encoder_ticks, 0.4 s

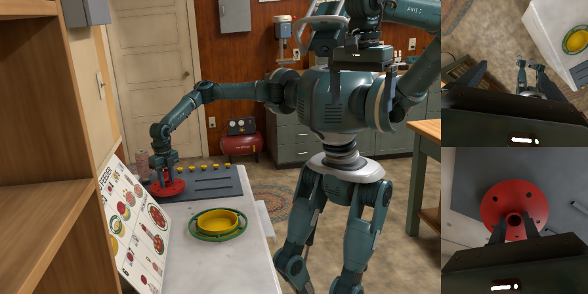R joints 94 61 -111 78 -85 73 -76, 499 -429 55, 0 -1 -100, -100 -4 0, 34. L joints -22 142 39 78 135 -103 22, 435 318 444, 0 0 -100, 0 -100 0, 110. Torso joints 420. Base. Camera 1187 716 653, -61 -72 -34, -74 67 -8
3115,2740,783,2941,1083,2878,1184,34,1793,3660,2497,2934,3588,879,2293,110,420,0,0,2048

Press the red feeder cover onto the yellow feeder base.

3157,2669,780,3032,1086,2900,1395,0,1793,3659,2497,2936,3588,881,2294,110,421,0,0,2048
